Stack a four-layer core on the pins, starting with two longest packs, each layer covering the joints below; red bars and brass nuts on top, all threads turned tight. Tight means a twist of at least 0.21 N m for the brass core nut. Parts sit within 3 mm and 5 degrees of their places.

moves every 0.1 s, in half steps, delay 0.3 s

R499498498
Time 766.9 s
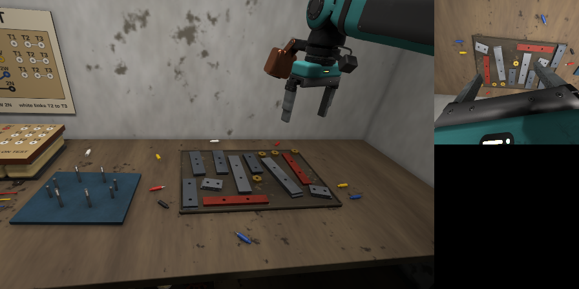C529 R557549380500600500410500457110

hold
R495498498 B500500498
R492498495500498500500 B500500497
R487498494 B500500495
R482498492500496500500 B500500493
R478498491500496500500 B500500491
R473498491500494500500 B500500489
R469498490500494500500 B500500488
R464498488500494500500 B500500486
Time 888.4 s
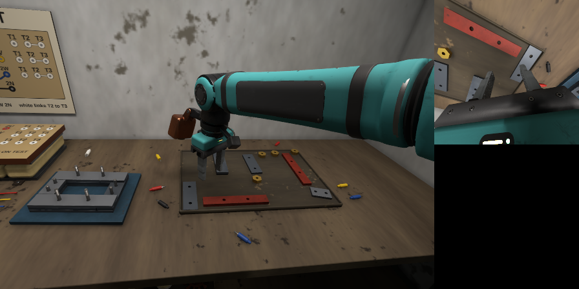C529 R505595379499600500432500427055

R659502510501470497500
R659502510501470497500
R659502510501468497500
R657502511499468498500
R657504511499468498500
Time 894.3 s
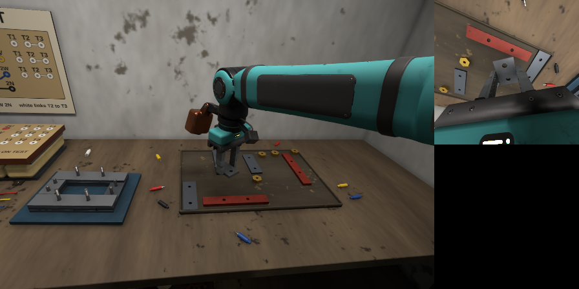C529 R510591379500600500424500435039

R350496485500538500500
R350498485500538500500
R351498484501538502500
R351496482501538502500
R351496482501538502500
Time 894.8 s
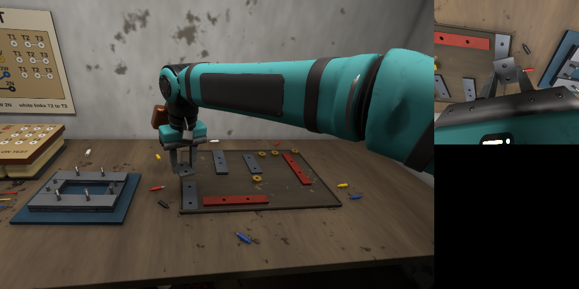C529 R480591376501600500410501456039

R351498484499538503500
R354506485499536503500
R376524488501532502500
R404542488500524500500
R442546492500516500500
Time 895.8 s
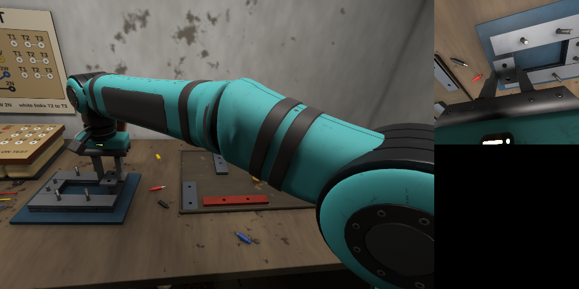C529 R435599372501600500400501494039

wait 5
R503494497
hold
hold
R504498499
R504500501501500502500
R504508501
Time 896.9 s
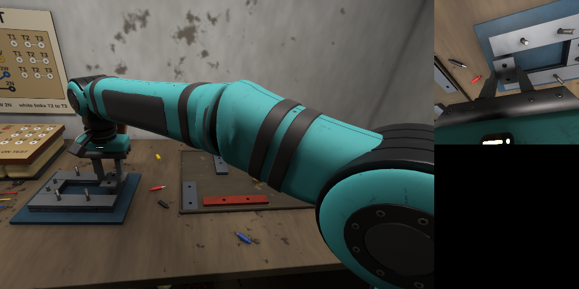C529 R435600372500600500400500494039

R504514501
R502524499
R502530499
R502530499
R501530497
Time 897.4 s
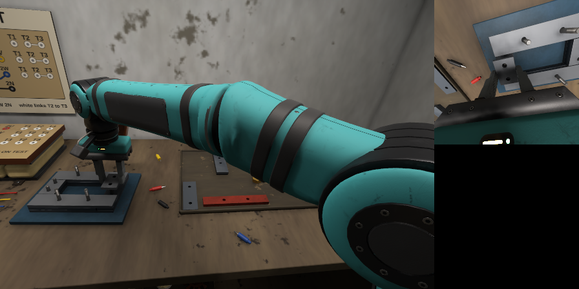C529 R436601372500600500400500494039

R503516497
hold
hold
hold
R501496497500498500517
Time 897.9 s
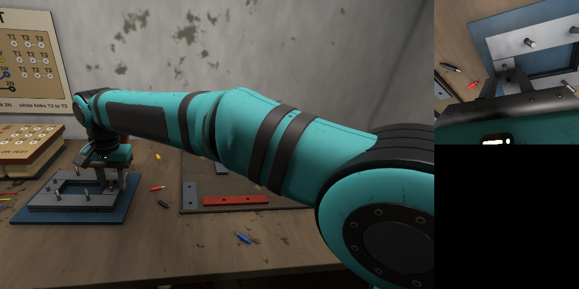C529 R436607372499600500400499495039

hold
hold
hold
R502496499
R502486499
R504474499
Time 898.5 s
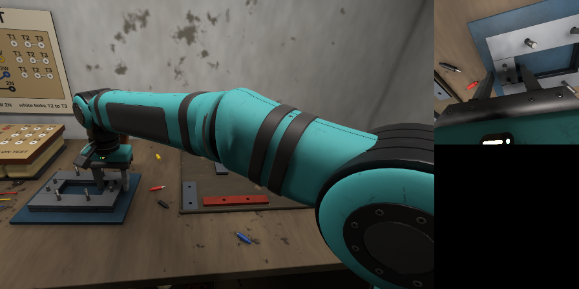C529 R436607372499600500400499494056

R507446502
R518424508
R546418526
R577428547
R604454562500498500500
R619476574
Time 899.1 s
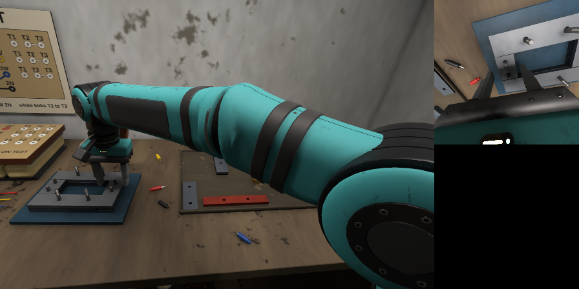C529 R437601373500600500400500494056

R624492576500496500500
R626502577501496497500
R626504577501496497500
R626504577501496497500
R626504577500496500500
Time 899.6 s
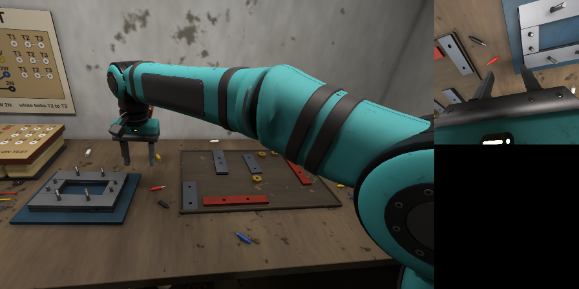C529 R454593384499600500400499493056

R625506580500496500500
R626506577
R626508577502496499500
R626510577
R621516575502496499500
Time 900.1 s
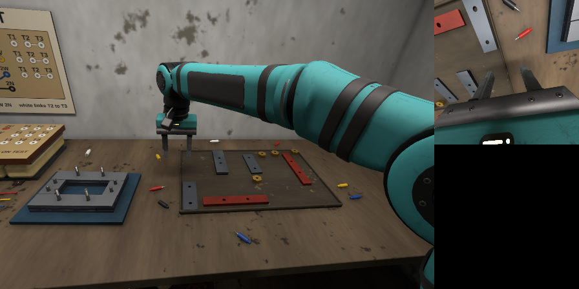C529 R478594400499600500401499490056

R608528567
R591538556
R562540537
R537534519
R515520507
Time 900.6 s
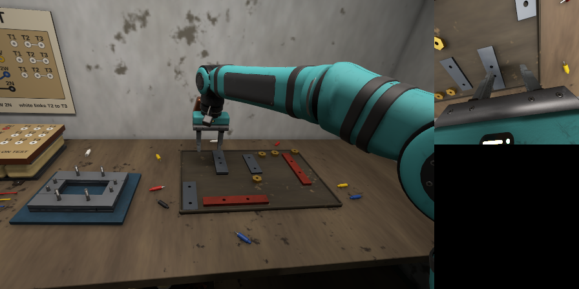C529 R502597415499600500401499488056

hold
R504502499
hold
hold
hold
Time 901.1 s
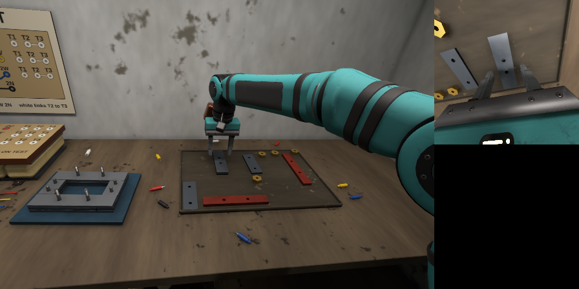C529 R510603420500600500401500487056

R503502497
R503512497
R505526496
R506538498
R506536498500502500500
R504526499
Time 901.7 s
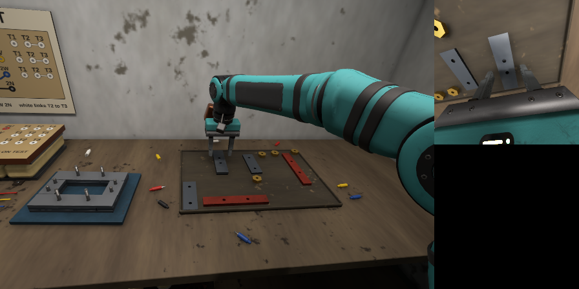C529 R510604420500600500401500487056

R503514497
R501504497
hold
R501496497500500500460
R502496499500500500460
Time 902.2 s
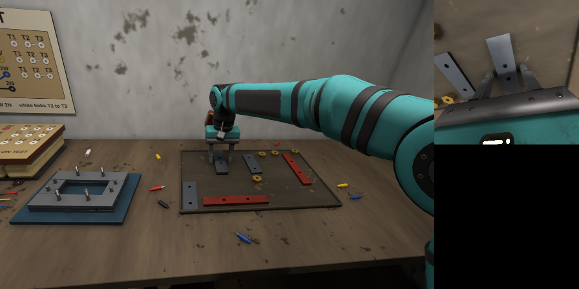C529 R510611420500600500401500488056

R502496499500500500460
R502496499500500500461
hold
R501486497
R501470497
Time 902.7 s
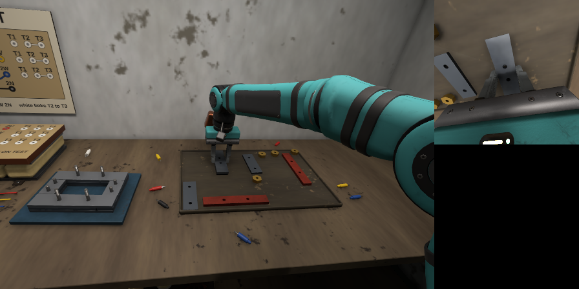C529 R510611420500600500401500488039

R496438495
R488408491
R460394478
R428396467
R396422453
R375450443500502500500
